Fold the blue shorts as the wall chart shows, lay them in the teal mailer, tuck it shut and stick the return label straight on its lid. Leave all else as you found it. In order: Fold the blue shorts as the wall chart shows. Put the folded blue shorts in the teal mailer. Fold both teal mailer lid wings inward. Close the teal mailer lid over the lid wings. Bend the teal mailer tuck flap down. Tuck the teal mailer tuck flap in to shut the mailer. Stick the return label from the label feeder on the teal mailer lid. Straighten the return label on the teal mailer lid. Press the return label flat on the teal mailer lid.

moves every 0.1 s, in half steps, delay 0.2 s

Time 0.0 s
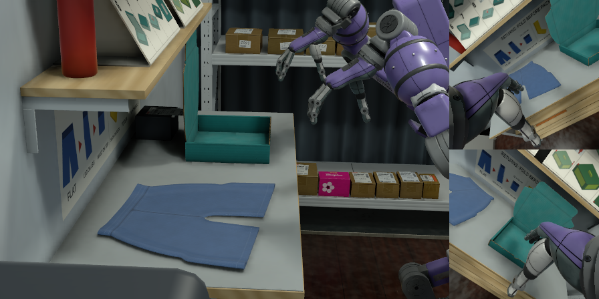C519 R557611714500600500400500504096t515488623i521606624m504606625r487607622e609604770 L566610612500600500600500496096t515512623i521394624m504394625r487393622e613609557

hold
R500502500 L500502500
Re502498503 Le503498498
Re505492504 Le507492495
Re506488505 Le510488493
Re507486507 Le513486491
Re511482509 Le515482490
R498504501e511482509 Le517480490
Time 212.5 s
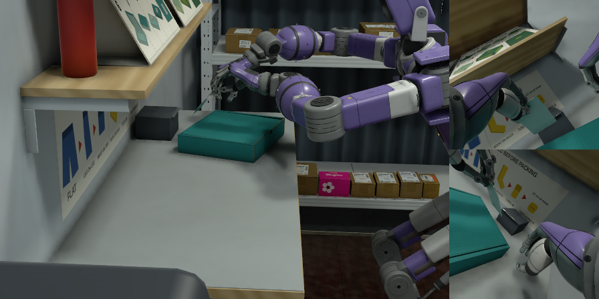C519 R504644788475597493407474475020t515529624i521564625m504564625r487565622e606607831 L501626741423557527554582481000t515458624i521448625m504448625r488454620e565622647

L525504487500504500500t501484493i499511495
L522506489500504500500
L521506488499504498500e506496481
L518506487e506496484
L517506490500502500500e507500485
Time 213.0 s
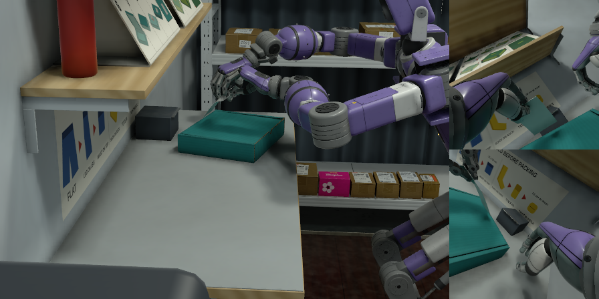C519 R504644788475597493407474475020t515529624i521564625m504564625r487565622e606607831 L508627737424557530553582479000t515458623i521448625m504448625r488454620e567623641

L514508492
L511508492500502500500
L511506492
L510504493500502500500
L507504495
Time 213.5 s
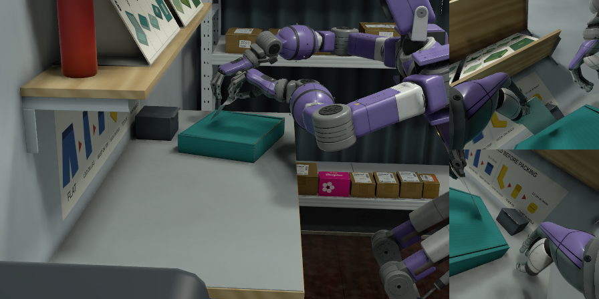C519 R504644788475597493407474475020t515529624i521564625m504564625r487565622e606607831 L512629734425558531553582478000t515458623i521448625m504448625r488454620e568624637

L505504497
hold
hold
hold
R503498498 L500502500
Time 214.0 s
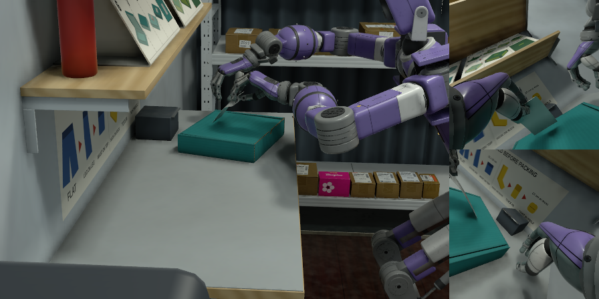C519 R504644788475597493407474475020t515529624i521564625m504564625r487565622e606607831 L513629733425558532553582477000t515458623i521448625m504448625r488454620e569625636

R505498494500500497500 L498504501
R505496489 L498506501
R504496488500498497500 L498506501
R505496487 L500506503
R506496484500498497500 L500506503
R506496484500496497500 L500506500
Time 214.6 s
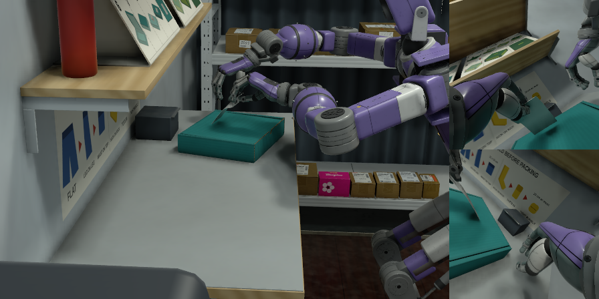C519 R506643786477597493406476475020t515529624i521564625m504564625r487565622e605606831 L513631734425558532553582477000t515458623i521448625m504448625r488454620e569625637

R505494482 L500506500
R505494479500498497500 L500506500
R507496478500498497500 L500508500
R505496477500498497500e491490494 L503508498499500498500
R504496475500498497500 L506508498
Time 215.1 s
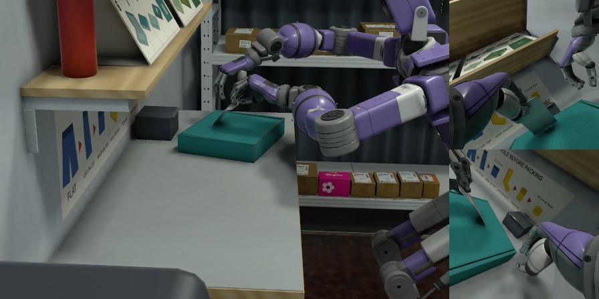C519 R507642781480598493406478472020t515529624i521564625m504564625r487565622e604606830 L513632734425557532553582477000t515458623i521448625m504448625r488454620e570627637

R503498473499496496500 L509508496500500497500
R503498473501496494500 L511508495499500496500
R502496472502496496500 L509508496498500497500
R501498470500496497500 L509508496498500497500
R499500471499496496500 L508510497499500496500e499494496
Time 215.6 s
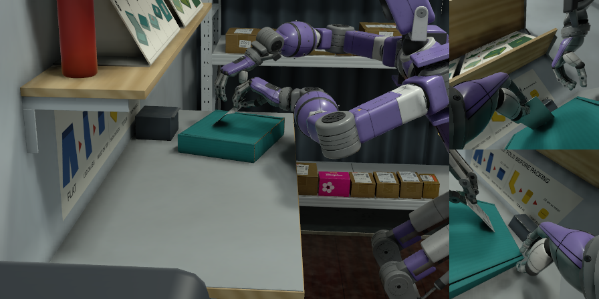C519 R508641774483598493406482470020t515529624i521564625m504564625r487565622e600604827 L515635733426560532555580477000t515458623i521448625m504448625r488454620e570627636

R500500468500494493500 L508510497499500496500
R499500464501494494500 L508510497497500495500
R497500461501494494500 L508510497497500495500
R496500459500494493500 L505510497499500496500
R495500455500494493500 L503512498499500496500
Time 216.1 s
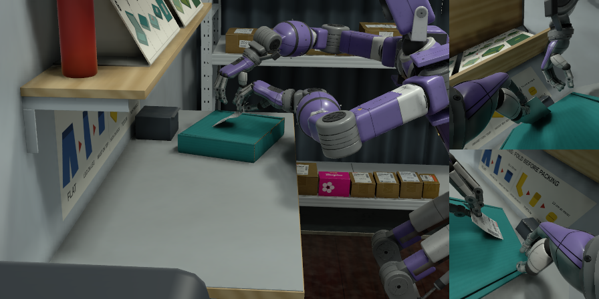C519 R508641765488599493407486465020t515529624i521564625m504564625r487565622e595603823 L518637732429563530558578475000t515458623i521448625m504448625r488454620e570627635

R495502455501494494500 L504512499498500497500
R495502455501494494500 L506512498498500497500
R496504459501494494500e476490473 L504510499499500496500
R494502460501496494500 L503510498499500496500
R495502465501496494500 L502510499498500497500
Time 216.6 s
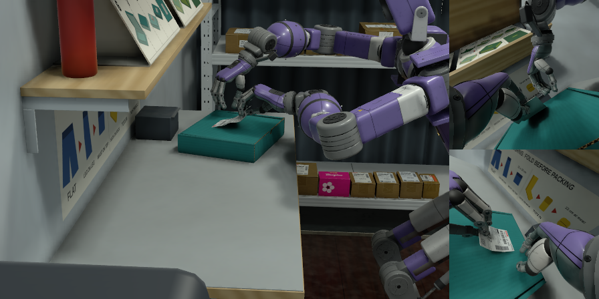C519 R507642753495600493409492460020t515529624i521564625m504564625r487565622e587602815 L519641731431566529561575474000t515458623i521448625m504448625r488454620e571628634

R496504466501496494500 L502512499497500495500
R498506472 L503510500
R498506477500498497500 L502508499500500497500
R498506480 L500508500499500496500
R496506481500500497500 L500506500
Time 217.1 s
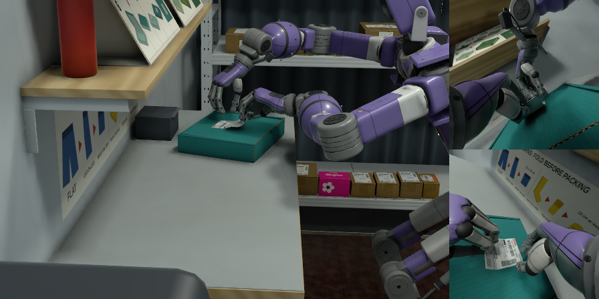C519 R506643744499600493410497457020t515529624i521564625m504564625r487565622e582601809 L520644731433569528563573473000t515458623i521448625m504448625r488454620e571628634

R496510483 L500506500499500498500t501485494m500506497
R497510485502500499500 L500508500498500497500
R498508487502500499500 L500506500
R497508490 L500508500
R499510491502502499500 L499508498499500498500
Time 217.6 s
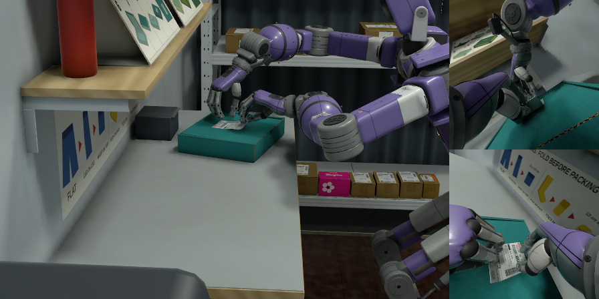C519 R505645739502600494410499456020t515529624i521564625m504564625r487565622e580602805 L520645731435571527565570472000t515458623i521448625m503448625r488454621e571628635

R499508491 L499508498499500496500
hold
L499508498499500498500
hold
hold
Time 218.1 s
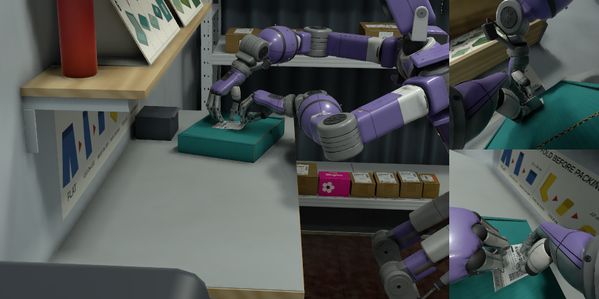C519 R505647737502600495410500457020t515529624i521564625m504564625r487565622e579602804 L520645731436572527566570472000t515458623i521448625m503448625r488454621e571628635

R499504498
R499510498
R500514500
R500516500
R500514500
R500514500 L499508498
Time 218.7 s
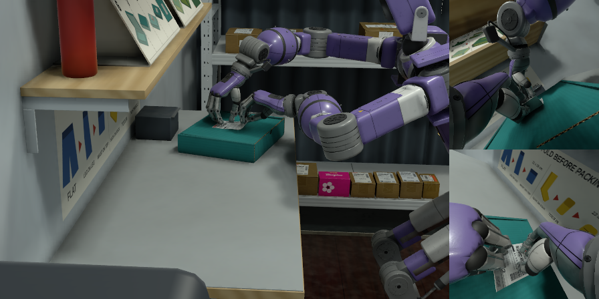C519 R505648737502600495410500457020t515529624i521564625m504564625r487565622e579603804 L520645731436572527566570472000t515458623i521448625m503448625r488454621e571628635

hold
Lt501486495i499512495r500502499
R500512500
Rt500500501
hold
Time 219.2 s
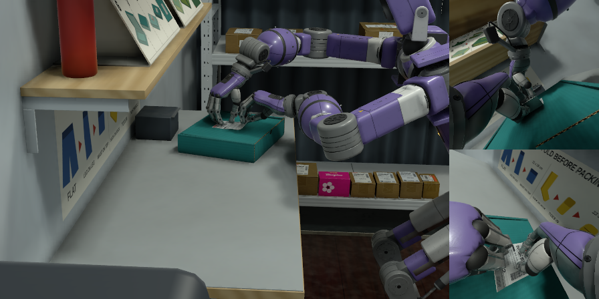C519 R505649737502600495410500457020t515529624i521564625m504564625r487565622e579603804 L520646731436572527566570471000t515458623i520448625m503448625r488454621e571628635

R498510501
hold
R500512500
R500512500
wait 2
R497512502
R491512504t501499500 Lt500487495i500513495r501503499
R485512506
R484512509t499501499
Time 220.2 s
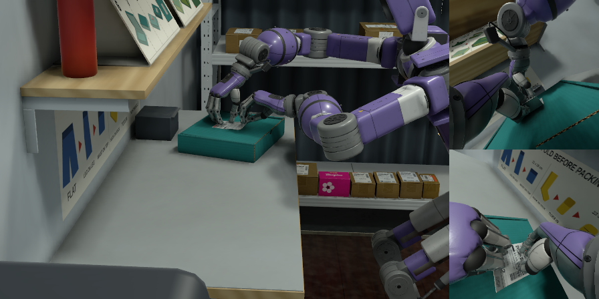C519 R504648738502600495410500457021t516528625i521564625m504564625r487565622e578603803 L520646731436572527566570471000t515458623i521448625m503448625r488454621e571628635

R484510509t498501499
R484510509500500500500
R486510508i500501501m500502501
R484510509t500503500i500501501m500501501
R483512507t500508498i500499500m500499500
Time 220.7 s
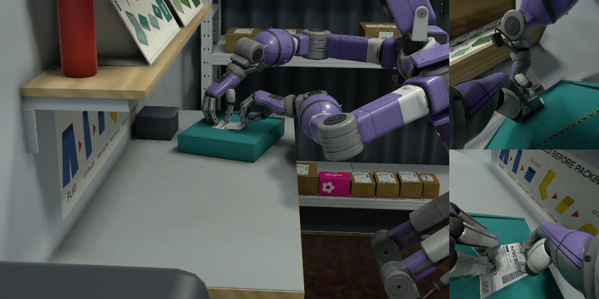C519 R501649739502600495410500457019t515529624i521562624m504563624r487565622e578604802 L520646731436572527566570471000t515458624i522448626m503448625r488454621e571628635

R483512510t501513497i500496499m500498500
R483512510t500509498i500498499
R484510509t499493502i500505501m500504502
R487510506t498488503i500508502m500507503
Rt497486503i500508502m500508503
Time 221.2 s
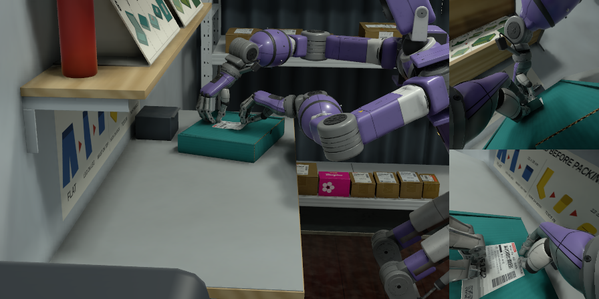C519 R497649741502600495410500457005t517539622i521559624m504559623r487564621e577605800 L520646731436572527566569471000t515459624i522449625m503448625r488455621e571628635

Rt497488503m499508503
Ri500504501 Li498511495r500503498
Rt498491502m499506503
Rt498491501i500499500m500506502 L497504500t500493498i499506498m501503499r500502499
Ri500497499 L497502500t501500500i501500500m500500501r500500501
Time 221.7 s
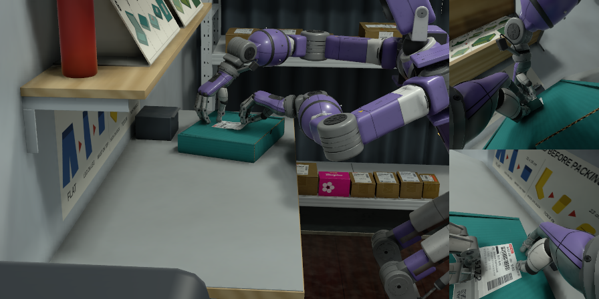C519 R496649741502600495410499457020t516530625i521567626m504564625r487565621e576605799 L520646731436572527566569471000t515459624i521449625m503448625r488455620e571628635

L497500500t500501500i501499500m500499500r501499500e497490500
Rt498493501 L497498500t500501500i500498500m499498500r500498500
L499498498499500498500t500499500i499500500m500500499r500499500
L502496499t499500500i500499500m500499500r500499500
R501514504t498494500m500505502 L502496499499500496500t499505500i500495500m500495500r500494500
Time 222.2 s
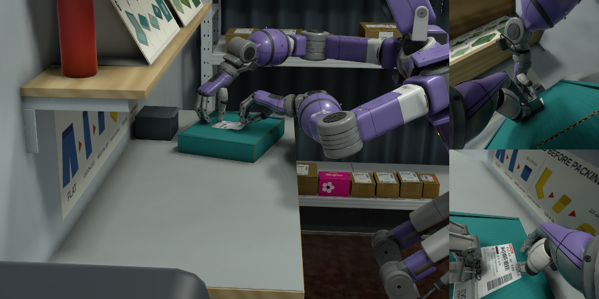C519 R496649741502600495410499457022t515528625i521564625m504565625r487565621e576604799 L520646731437573527567569471000t516460624i522447626m503446625r488453621e571627635

Rt498495500 L503496498t499512500i500489500m500490500r500487500
L508496497498500497500t499507500i500495500m500496500r500491500
Rm500504503 L512496496497500495500t499511499i500493500m500494500r500490501
R500512503t498501501 L514496492497500492500i499497500m501497500r500493501
Rt498502500 L516498491497500492500t499511499i499494500m501493500r500491501
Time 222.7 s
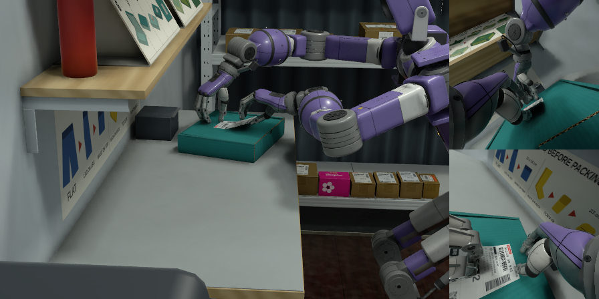C519 R496649741502600495410499457026t515523625i521564625m504565625r487565621e576604800 L522645730439575526569566470016t515469624i522439626m503439625r488441621e570625634

Rt501505500 L515498490497500492500m500496500
Rt502505499 L514500488497500492500t500506500i500496500m500496500r500495500
L510500483496500491500t500504500i500497500m500497500r500496500
Rm499504502 L509500479495500489500t500502501
L507500475496500488500i500498500m500498500
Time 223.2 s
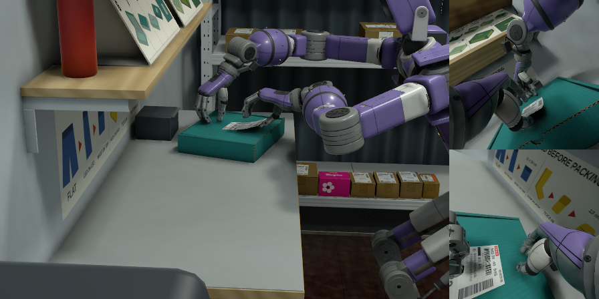C519 R496649741501600495410499457021t515529624i521564625m504564625r487565621e576604800 L526644727445580523574560468035t514481623i521432626m504431625r488431622e571623631

L506500471496500488500t501500501e510478473
L507498468495500489500t501498500m500499500r500499500e512476472
L506498467495500489500t499499500i500499500e514478471
L502500469496500488500t499498500m500499500
Rm500505503 L501500470496500488500t499498500
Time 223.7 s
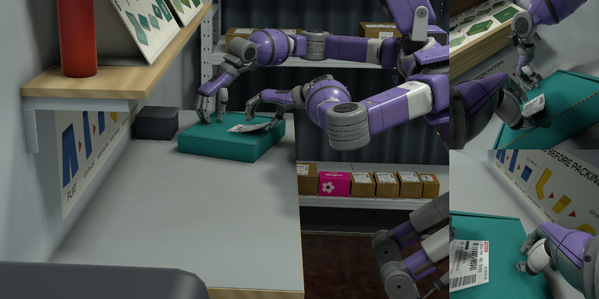C519 R496649741501600495410499457020t515529624i521564625m504564625r487565621e576605800 L529644718453586520579551466036t515481624i521430626m504429625r488429622e574618624

Rm500506503 L499500471495500489500t499498500
L498502472495500489500t500498500
Rm499506503 L496504473495500489500
R500514503 L494508475495500489500
L495510476496500491500
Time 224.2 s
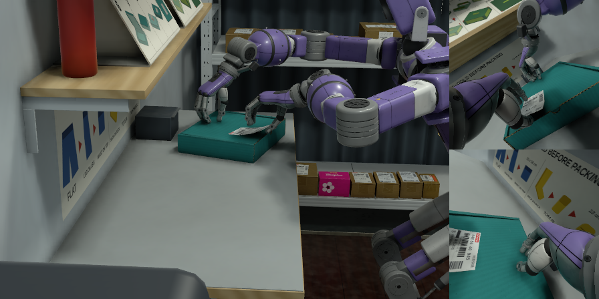C519 R496649741501600495410499457020t515529624i521564625m504564625r487565621e576605800 L529644710463591516584541464034t515478624i521429626m504428625r488429622e578614618

L495512479496500491500
L495512482497500492500
Rm500507503 L496512488498500494500
R501512504 L497512492499500496500t500500501
L495512493498500497500
